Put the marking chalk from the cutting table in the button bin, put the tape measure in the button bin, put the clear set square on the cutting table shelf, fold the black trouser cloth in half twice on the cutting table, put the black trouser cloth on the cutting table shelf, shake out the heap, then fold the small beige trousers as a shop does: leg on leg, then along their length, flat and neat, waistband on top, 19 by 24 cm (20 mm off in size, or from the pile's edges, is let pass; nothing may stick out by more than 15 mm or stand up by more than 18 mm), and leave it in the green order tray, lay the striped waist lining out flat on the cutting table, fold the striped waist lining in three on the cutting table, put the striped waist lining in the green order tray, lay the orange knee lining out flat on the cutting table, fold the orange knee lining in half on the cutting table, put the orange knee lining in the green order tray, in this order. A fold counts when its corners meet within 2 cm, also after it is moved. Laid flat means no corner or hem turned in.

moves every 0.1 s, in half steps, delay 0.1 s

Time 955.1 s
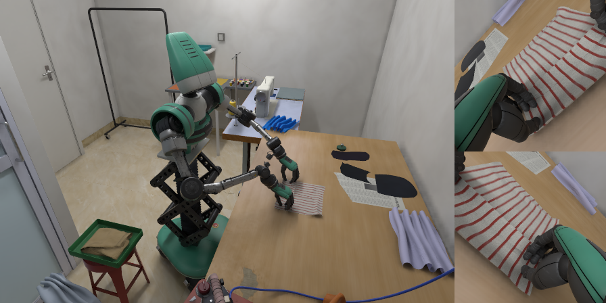C530 R564728512502600500599498485009t515538624i521561625m504562625r487561623l470564612e459684487 L581727561502600499414502551016t515468624i521438625m504436625r487437621l472434609e528675654

R506504497t500473496i500511498r501511498l502511497 L506504497t500534496i499470496m501469496r501485501l500481499
R506504497t500480496i500508498m500504499 L508502499502500502500t500520499i500483498m500480499r500487500l501488499
R506502497i500501500m500499500 L508500499t500500501i500498501m499492500r500492500
R506498499t499507502i500496501r500497500l501497500 L508498497t499490503i500508503m499507503l501499499
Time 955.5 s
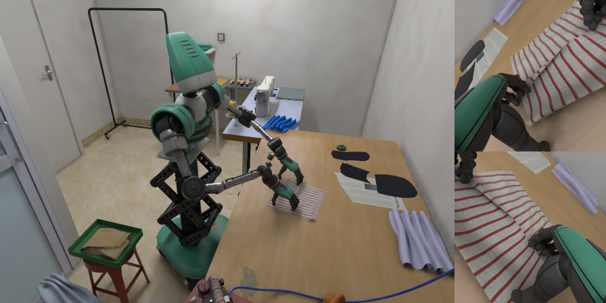C530 R565728511501600500599499485081t516496622i521590625m504592625r488588622l472591609e460683487 L582727561501600499414501551093t515508621i520401622m505400622r488414622l472410609e528675653

R508498499t500521503i500491501m500497500r500495500l501495501 L506498497t500489503i500509503m499510503
R508500497t500529502i500488500m500495500l500496500 L506500497i500506501m499511502
R508500497t501526500i500489500m500495500l499500499 L506502497m499509501l499497499
R506502497t500495500i500507500m500502501r500505500l499506498 L508504499t500498500m500507501
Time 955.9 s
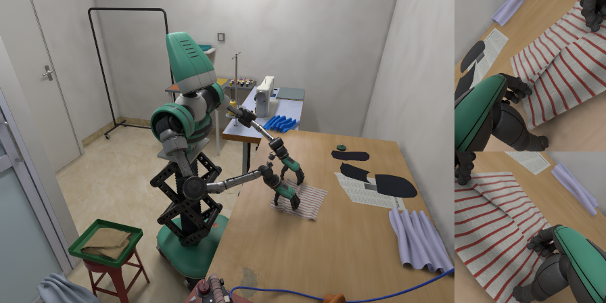C530 R567728511501600500599499485062t515508625i521583626m504588625r488585621l474584611e461683488 L584727560501600499414501551075t515498624i521409626m504407625r487410622l473412609e529675651

R508504497500500500500t500485500 L508504499m500505501
R508504497t500480499 L506504499
R506504497t500486499l499506498 L506504499m500501501
R506502497500500500500t500491499l499506498 L508504499m500499501
